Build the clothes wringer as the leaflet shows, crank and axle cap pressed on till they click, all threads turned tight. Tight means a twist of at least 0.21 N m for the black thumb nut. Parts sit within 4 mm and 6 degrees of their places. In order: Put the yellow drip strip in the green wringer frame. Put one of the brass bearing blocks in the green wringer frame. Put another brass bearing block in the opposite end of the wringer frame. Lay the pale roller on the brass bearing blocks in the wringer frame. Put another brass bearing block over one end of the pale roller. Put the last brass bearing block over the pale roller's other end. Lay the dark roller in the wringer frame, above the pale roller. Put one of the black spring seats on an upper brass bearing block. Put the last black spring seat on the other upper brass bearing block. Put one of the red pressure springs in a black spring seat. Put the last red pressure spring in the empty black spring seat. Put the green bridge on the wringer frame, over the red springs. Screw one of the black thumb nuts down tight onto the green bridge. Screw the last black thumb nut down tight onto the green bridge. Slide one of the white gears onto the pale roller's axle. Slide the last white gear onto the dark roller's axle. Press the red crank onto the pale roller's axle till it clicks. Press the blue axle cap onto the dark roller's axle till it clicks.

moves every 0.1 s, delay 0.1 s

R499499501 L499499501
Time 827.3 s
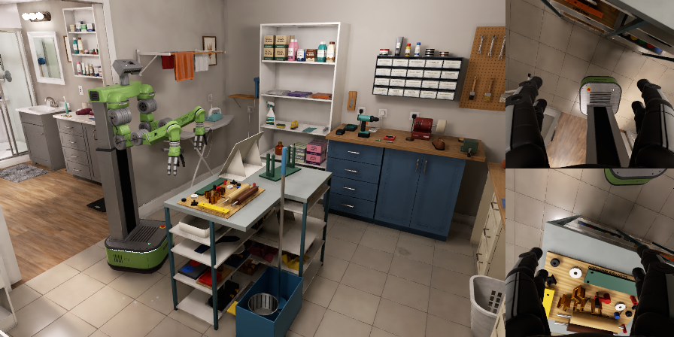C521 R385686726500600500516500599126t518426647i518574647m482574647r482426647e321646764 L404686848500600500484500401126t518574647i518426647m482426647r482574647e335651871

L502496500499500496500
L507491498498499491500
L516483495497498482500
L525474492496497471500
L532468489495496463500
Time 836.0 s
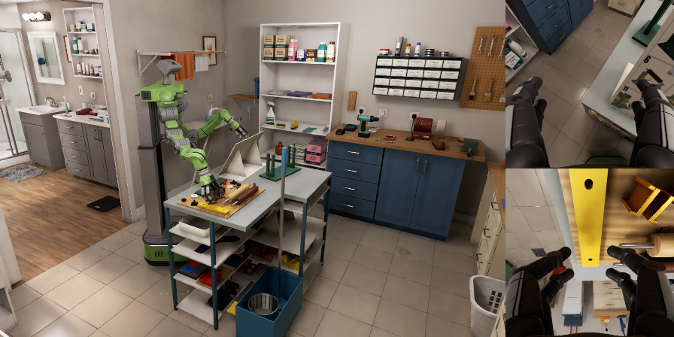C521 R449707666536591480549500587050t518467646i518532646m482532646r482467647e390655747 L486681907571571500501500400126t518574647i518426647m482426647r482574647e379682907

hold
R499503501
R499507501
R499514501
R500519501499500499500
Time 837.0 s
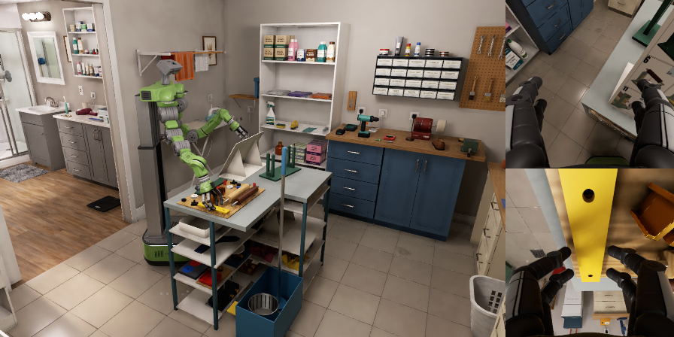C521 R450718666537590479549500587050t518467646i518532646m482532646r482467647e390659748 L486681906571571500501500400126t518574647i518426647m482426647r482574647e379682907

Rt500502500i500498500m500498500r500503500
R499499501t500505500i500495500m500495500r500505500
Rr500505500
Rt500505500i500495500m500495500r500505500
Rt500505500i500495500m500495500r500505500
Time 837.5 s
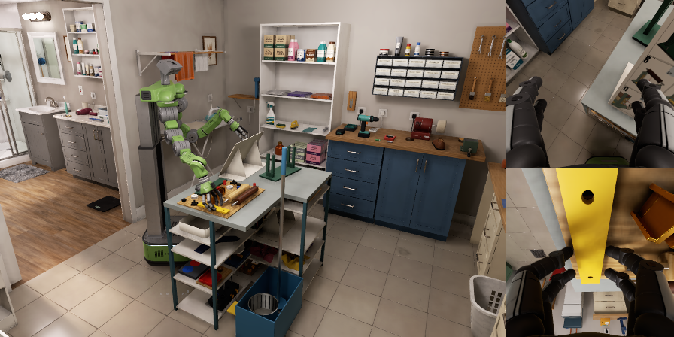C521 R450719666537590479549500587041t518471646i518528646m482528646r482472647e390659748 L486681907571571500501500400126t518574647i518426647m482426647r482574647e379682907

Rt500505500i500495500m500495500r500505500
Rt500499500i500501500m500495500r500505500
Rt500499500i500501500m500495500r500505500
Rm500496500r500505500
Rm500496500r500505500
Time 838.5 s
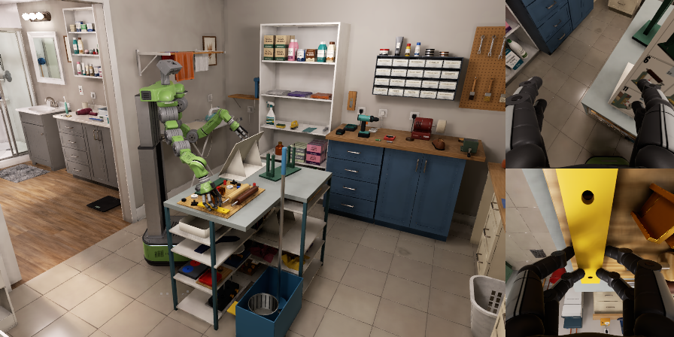C521 R450719666537590479549500587040t518473647i518528647m482516646r482486647e390659748 L486681907571571500501500400126t518574647i518426647m482426647r482574647e379682907

Rm500495500r500505500
Rm500495500r500505500
Rm500495500r500505500
Rm500495500r500505500
Rm500495500
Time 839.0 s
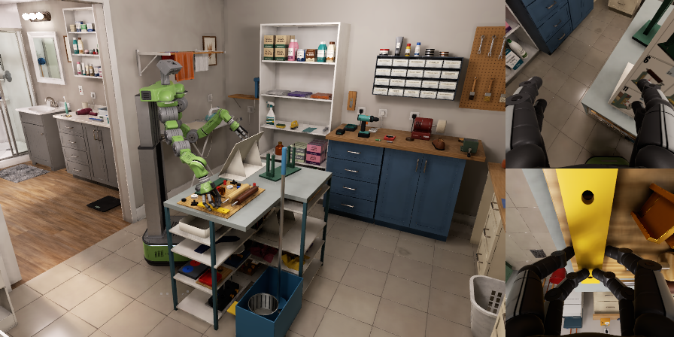C521 R450719666537590479549500587040t518473647i518528647m482509647r482493647e390659748 L486681907571571500501500400126t518574647i518426647m482426647r482574647e379682907

Rt500502499i500498499m500499499r500502499
Rt500508498i500490497m500492496r500509495
Rt500513496i500482495m500485492r500517491
Rt500515496i500479494m500481490r500520489
hold
R499496501
R499494501
R499487501
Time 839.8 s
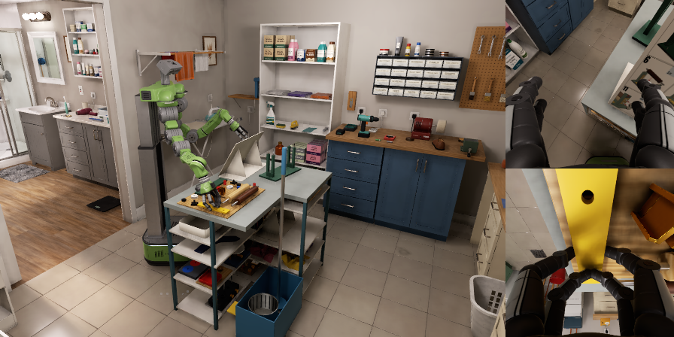C521 R450718666537590479549500587035t518475646i518526646m482507646r482496646e390659748 L486681906571571500501500400126t518574647i518426647m482426647r482574647e379682907

R499481502
R502471504
R506464507500499500500
R514456513500497500500
R520453519501495500500
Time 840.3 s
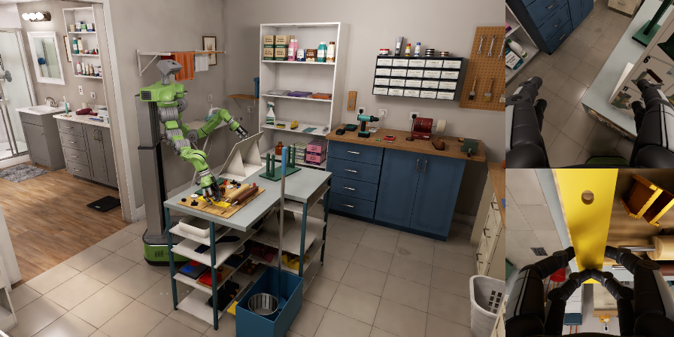C521 R451707667537590479549500587035t518475646i518526646m482507646r482496646e390656748 L486681906571571500501500400126t518574647i518426647m482426647r482574647e379682907

R526450523501494500500
R528448524500493500500
R529447525500493500500e518476503
R529446526500493500500
R528447526501493500500
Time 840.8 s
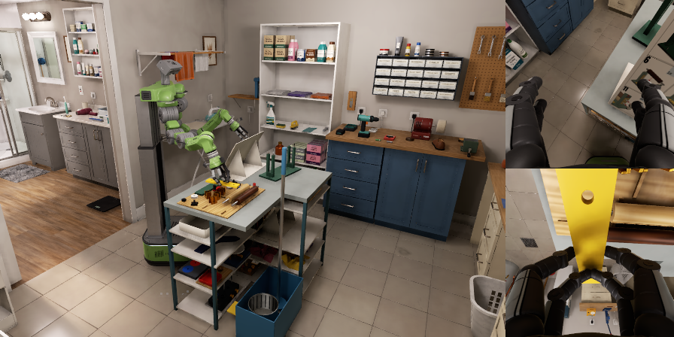C521 R464682678539590483540500592035t518475646i518526646m482507646r482496646e397646751 L486681907571571500501500400126t518574647i518426647m482426647r482574647e379682907

R528448525500493500500
R527450524500494500500
R525453523500494500500
R518464518500495500500
R511477512
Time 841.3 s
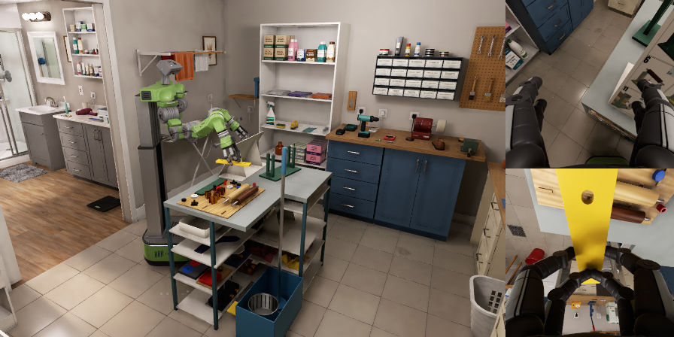C521 R480655692541590487528501596035t518475646i518526646m482507646r482496646e407626753 L486681907571571500501500400126t518574647i518426647m482426647r482574647e379682907

R504489506501499500500
hold
hold
hold
hold
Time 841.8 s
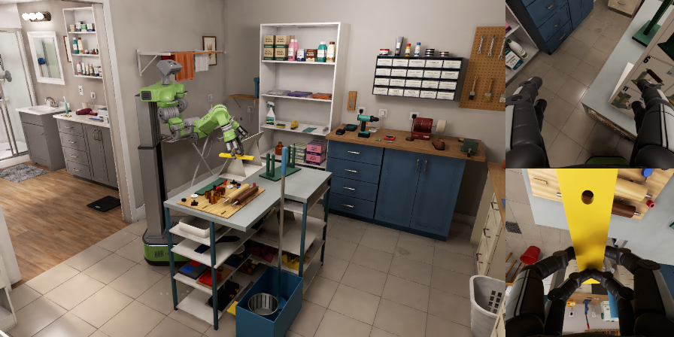C521 R482651694541591489526500596035t518475646i518526646m482507646r482496646e408624753 L486681906571571500501500400126t518574647i518426647m482426647r482574647e379682907

B504502505
B511504515
B519508527
B527511537
B534515547
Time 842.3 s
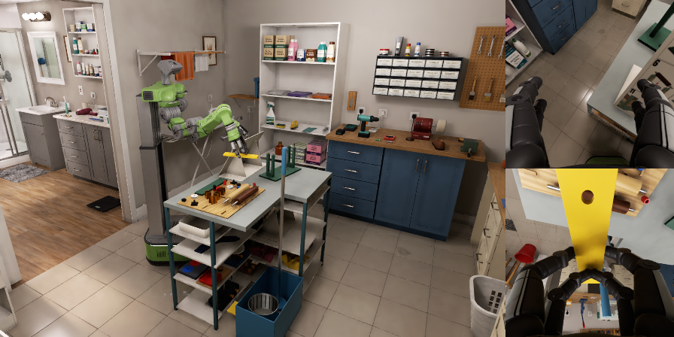C521 R494651703542590491521500598035t518475646i518526646m482507646r482496646e422624761 L487681916571571504506500400126t518574647i518426647m482426647r482574647e382682913

B540518556
B545521564
B549523570
B552525575
B554527578
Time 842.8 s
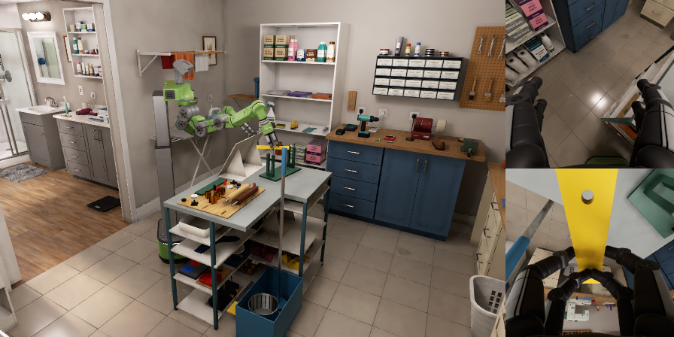C521 R541651747542591499502500600035t518475646i518526646m482507646r482496646e455624787 L493681954568571518525500403126t518574647i518426647m482426647r482574647e390682929

R498498502 B556527579
B556527579
B555526578
B552525575
R496497499500500499500 B549523570
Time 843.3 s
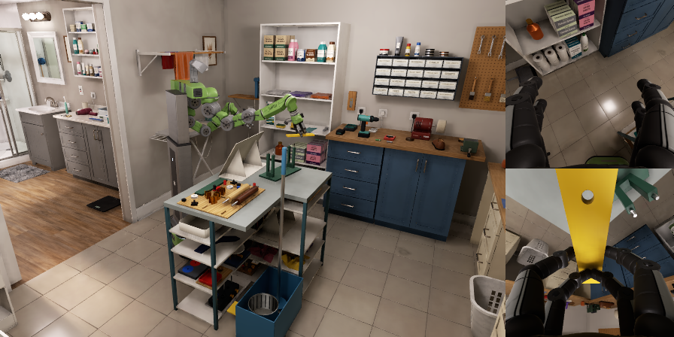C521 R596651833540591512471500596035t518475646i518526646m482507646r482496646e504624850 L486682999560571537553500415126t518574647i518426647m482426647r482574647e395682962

B544521564
B539519556
B533515547
B527511537
B519508527
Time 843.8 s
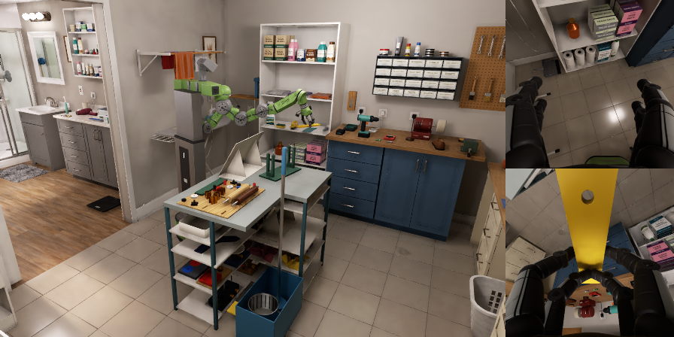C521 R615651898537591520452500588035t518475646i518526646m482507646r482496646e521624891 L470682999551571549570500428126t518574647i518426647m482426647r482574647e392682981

B511505516
B506502506
B509500501
B518500499
B529500499
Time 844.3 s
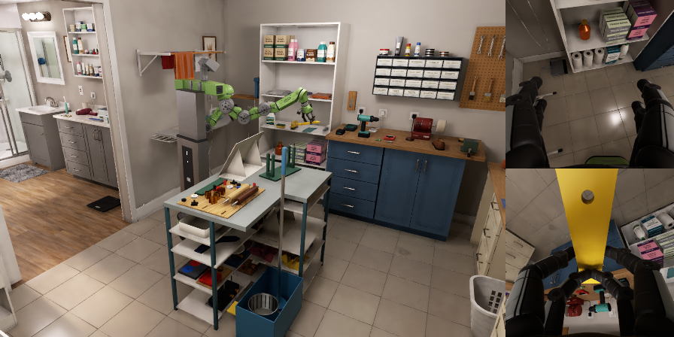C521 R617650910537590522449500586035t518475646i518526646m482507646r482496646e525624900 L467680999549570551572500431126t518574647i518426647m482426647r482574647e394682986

B539501500
B547501500
B551502500
B552501499
B550501500
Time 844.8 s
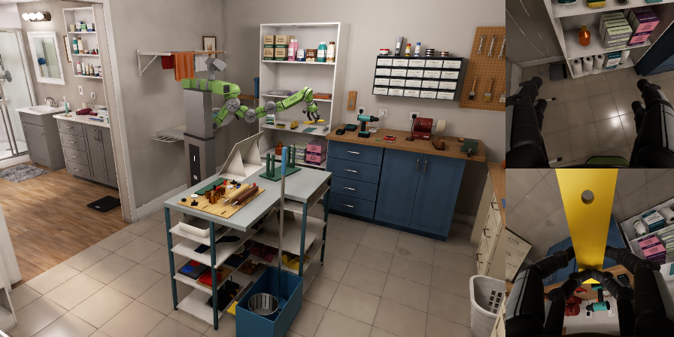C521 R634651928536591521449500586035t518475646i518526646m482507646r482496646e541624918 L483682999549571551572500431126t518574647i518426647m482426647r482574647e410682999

B546501500
B539501500
B531501500
B521501500
hold
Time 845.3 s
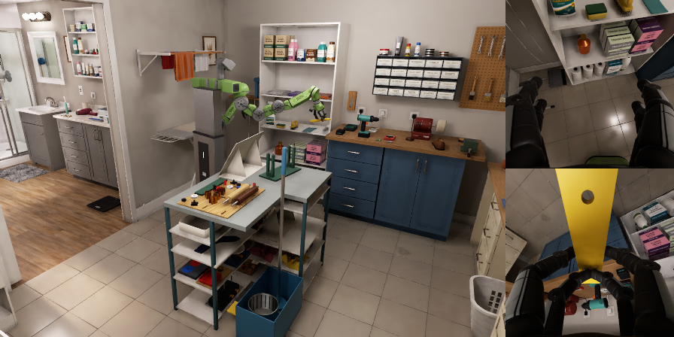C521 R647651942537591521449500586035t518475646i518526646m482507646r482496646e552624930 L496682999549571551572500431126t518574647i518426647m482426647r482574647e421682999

B505501495
B509502485
B518505473
B526507462
B534509452
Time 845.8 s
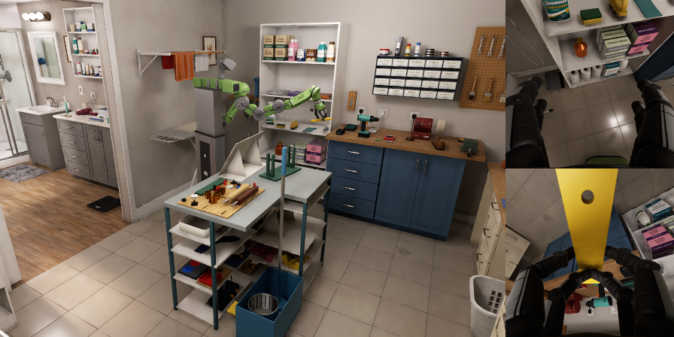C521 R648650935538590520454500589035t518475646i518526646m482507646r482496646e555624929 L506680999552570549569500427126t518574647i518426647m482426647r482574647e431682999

R502501505 B540510442
B546511433
B550511427
B553512422
B555512419
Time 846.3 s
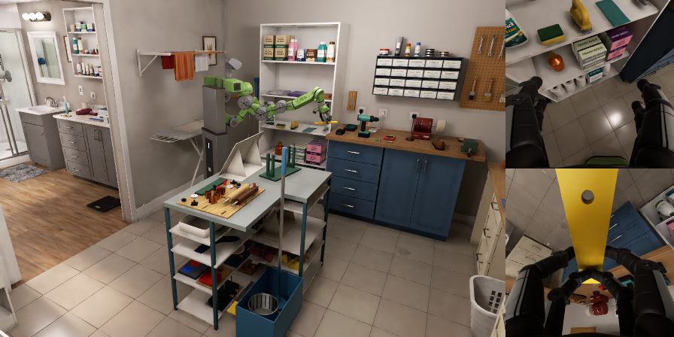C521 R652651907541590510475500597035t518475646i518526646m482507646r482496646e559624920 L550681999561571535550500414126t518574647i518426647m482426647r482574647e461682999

B556513417
B556512418
B555512420
B553512424
B549512429
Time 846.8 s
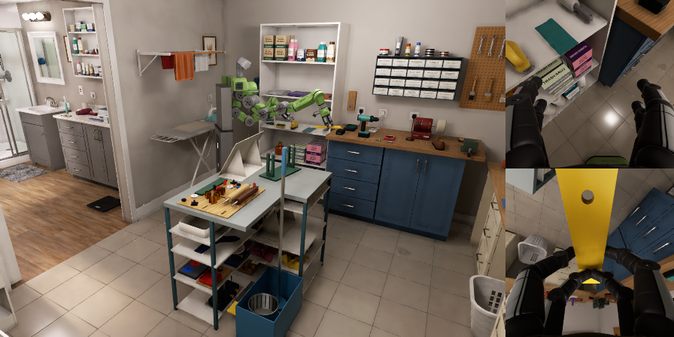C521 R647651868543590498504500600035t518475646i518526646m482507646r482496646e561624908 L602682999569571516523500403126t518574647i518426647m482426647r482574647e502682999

B543510436
B537509444
B531508454
B524507465
B516504476
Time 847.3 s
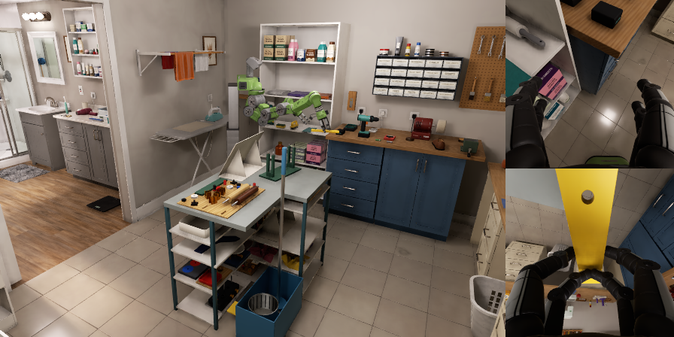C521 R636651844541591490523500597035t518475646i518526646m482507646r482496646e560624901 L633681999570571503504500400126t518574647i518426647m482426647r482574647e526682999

B508502488
hold
hold
hold
hold
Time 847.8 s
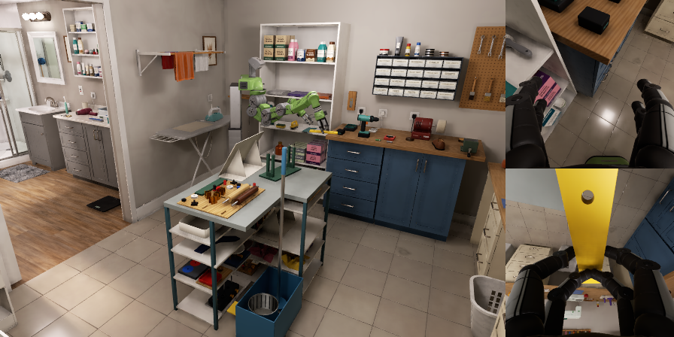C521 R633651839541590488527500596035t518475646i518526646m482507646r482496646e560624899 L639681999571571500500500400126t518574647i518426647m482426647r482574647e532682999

hold
hold
hold
hold
R485500500500508500500
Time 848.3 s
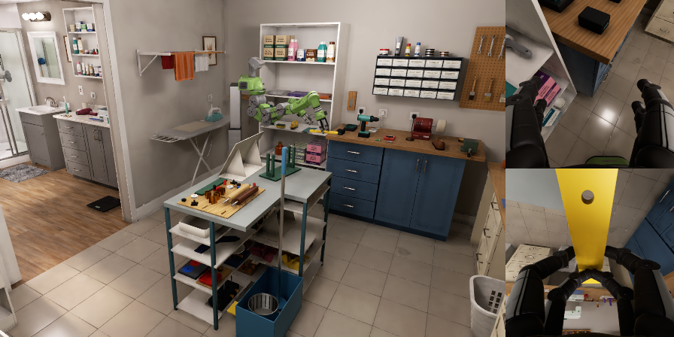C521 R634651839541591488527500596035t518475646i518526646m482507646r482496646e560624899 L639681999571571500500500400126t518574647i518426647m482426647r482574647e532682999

R470504498500518500500
R453508495500528500500
R441509493500536500500
R435511492500540500500
R434511492500541500500
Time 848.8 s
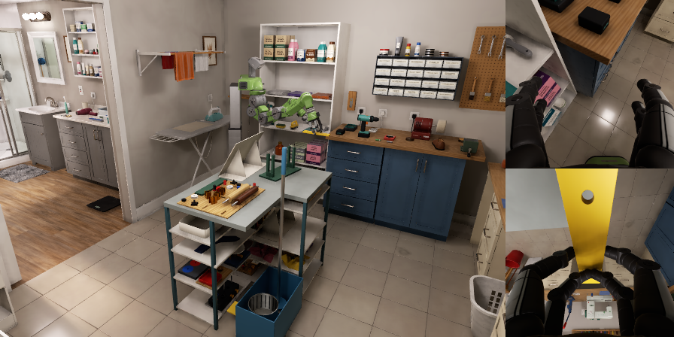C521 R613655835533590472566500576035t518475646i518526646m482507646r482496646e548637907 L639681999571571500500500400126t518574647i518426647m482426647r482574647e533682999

R434511491501541501500
R434511491501541501500
R435512490501542501500
R435512490500542501500
R434511490500541500500
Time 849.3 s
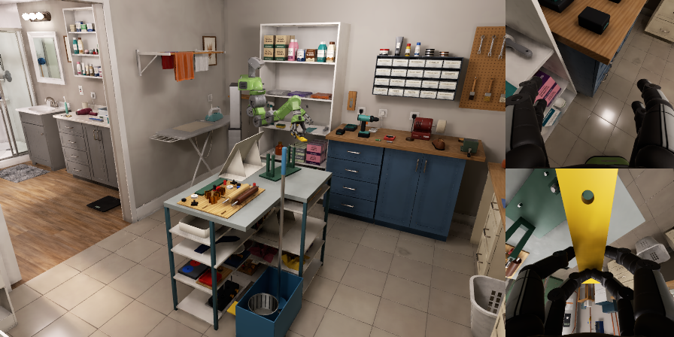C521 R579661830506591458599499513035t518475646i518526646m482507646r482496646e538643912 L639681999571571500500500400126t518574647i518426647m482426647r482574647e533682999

R433511490500541500500e486503498
R434511490501542501500e487502492
R438514490501540501500e488500489
R451526492500531501500e489506493
R468540495500520501500
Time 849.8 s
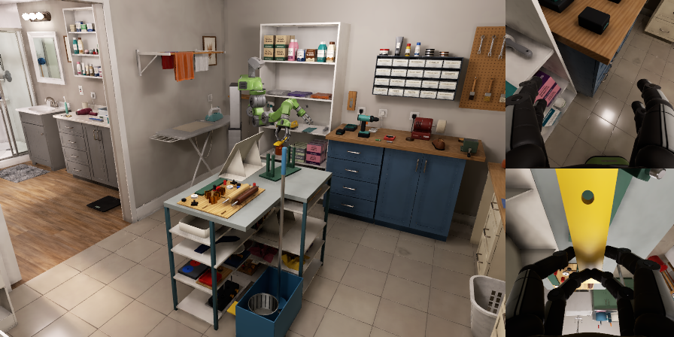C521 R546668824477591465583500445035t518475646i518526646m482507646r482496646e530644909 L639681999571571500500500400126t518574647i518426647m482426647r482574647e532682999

R484554499500510500500
R495561500499503500500
R499567501
R500564501
R500553502
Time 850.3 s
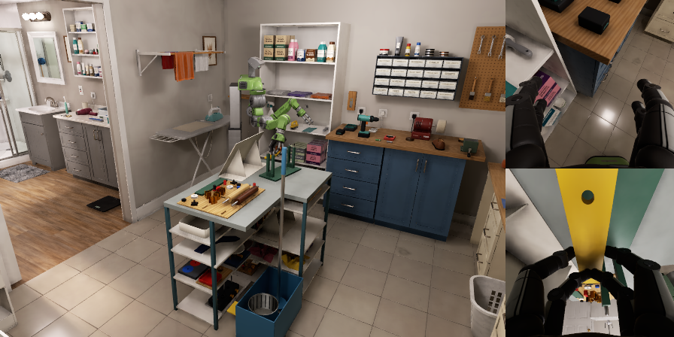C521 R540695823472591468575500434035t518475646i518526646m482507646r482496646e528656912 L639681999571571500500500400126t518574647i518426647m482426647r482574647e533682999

R500538501
R500520501
hold
hold
hold
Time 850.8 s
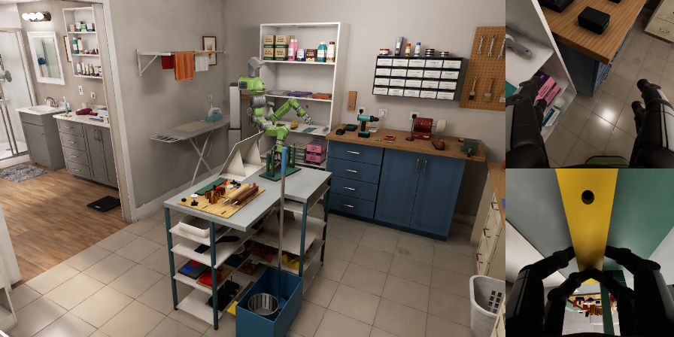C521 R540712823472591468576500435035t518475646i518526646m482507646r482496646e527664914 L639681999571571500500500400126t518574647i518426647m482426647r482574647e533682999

R499499501
hold
R499500501
R501501502
R502504502
R502506502500500501500
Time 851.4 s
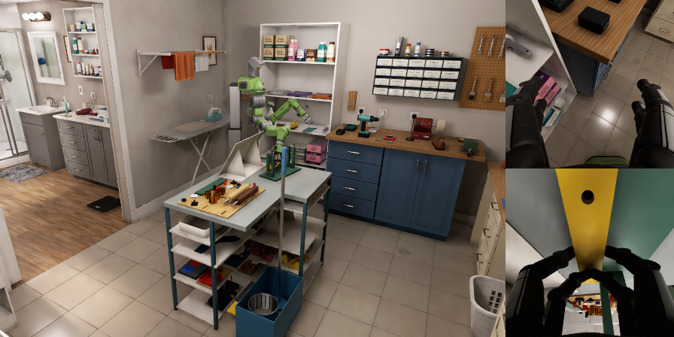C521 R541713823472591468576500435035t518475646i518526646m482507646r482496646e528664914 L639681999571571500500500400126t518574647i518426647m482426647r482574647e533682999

R501507502
R500506501
R499505501
hold
R499501501
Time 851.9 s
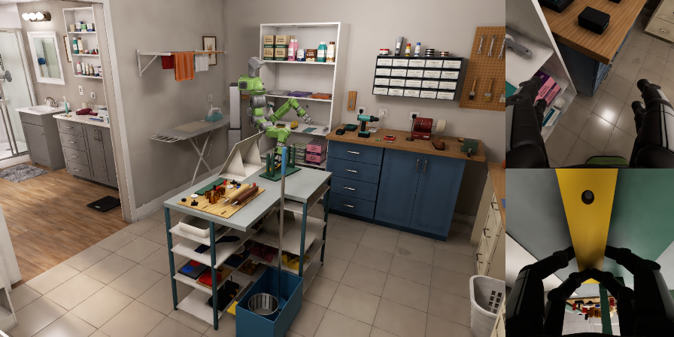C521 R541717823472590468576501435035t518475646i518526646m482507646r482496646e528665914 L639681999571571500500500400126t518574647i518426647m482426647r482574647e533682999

hold
hold
hold
R499501501
R499503501
hold
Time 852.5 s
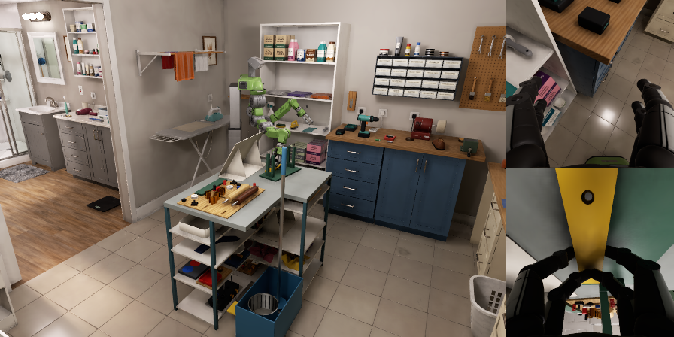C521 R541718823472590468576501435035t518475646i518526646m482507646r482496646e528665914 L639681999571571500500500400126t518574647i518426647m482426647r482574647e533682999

R499500501
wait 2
Rt500511496i500485496m500486493r500514493
Rt500504499i500495499m500495498r500505498
Rt500499500i500501500m500501500r500499500
Rt500499500i500501500m500501500r500499500
Rt500498500i500502500m500502500r500498500
Rt500498500i500502500m500502500r500498500
Rt500495500i500506500m500507500r500493500
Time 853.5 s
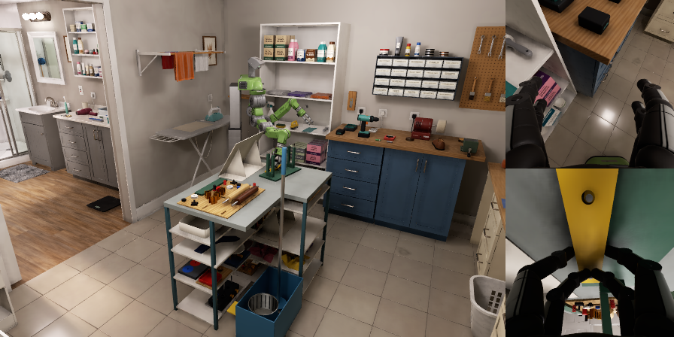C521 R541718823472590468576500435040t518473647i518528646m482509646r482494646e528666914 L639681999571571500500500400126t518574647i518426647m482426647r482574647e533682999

Rt500490500i500513500m500518500r500482500
Ri500515500m500522500r500476500
Rt500496500i500514500r500480500
Rt500501500
Rt500503500i500505500
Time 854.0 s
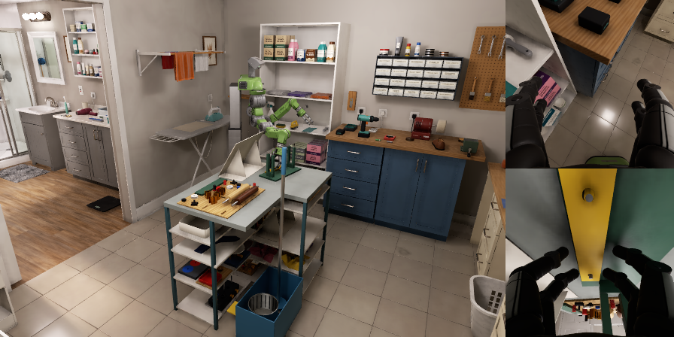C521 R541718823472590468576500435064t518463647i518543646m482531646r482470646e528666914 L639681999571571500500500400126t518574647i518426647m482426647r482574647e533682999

Rt500503500i500502500
Ri500501500
Ri500499500
Ri500497500
Ri500496500
Ri500496500
Ri500496500
Ri500496500
R499498501
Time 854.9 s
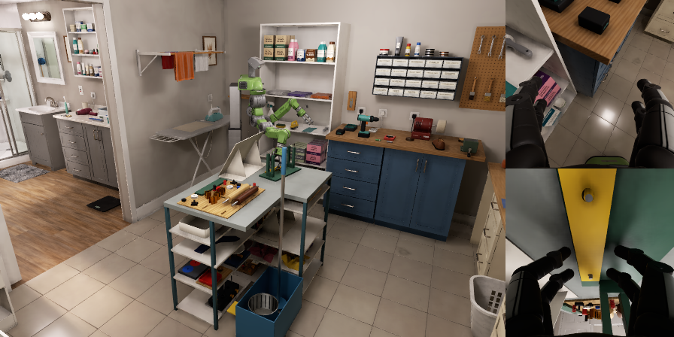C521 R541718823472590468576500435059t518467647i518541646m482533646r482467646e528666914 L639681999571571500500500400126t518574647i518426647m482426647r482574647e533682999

R499494501
R499486501
R499470501i500498500
R499455501i500497500
R499442501i500496500
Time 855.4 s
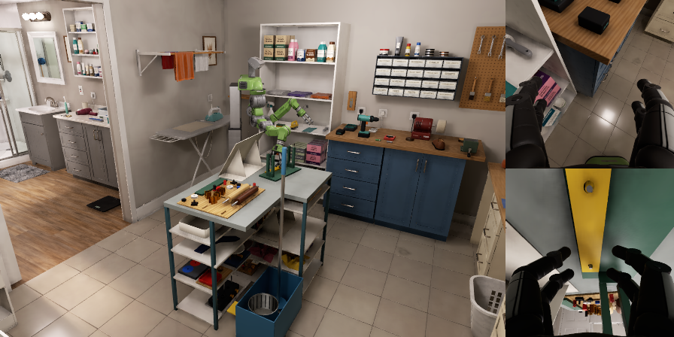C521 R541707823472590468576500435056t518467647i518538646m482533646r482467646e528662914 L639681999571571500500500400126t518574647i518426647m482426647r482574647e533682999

R499436501i500496500
R499433501i500496500
R501435502500499500500
R507443507500495500500
R516455515501490499500e506483503
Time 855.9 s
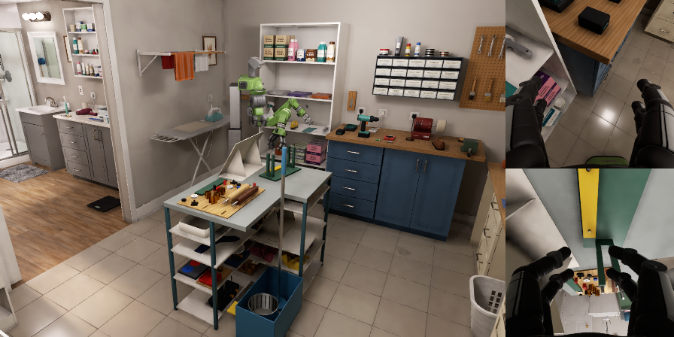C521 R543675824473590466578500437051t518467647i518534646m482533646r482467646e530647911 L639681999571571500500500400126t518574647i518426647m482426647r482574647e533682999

R530473526502483499500e508502510 Le501500500
R541488535502476499500
R547499541502471499500
R547503543503470499500
R546508545503470500500
